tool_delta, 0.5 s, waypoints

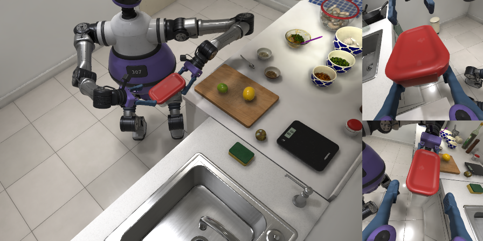R -201 890 778, 70 52 49, 57 0 -82, 100. L -65 942 872, -66 57 -48, -58 0 81, 76. Camera 1083, -5 81 58, 100 6 0

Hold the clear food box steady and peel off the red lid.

R486500532500520499500 L501500499499501500474
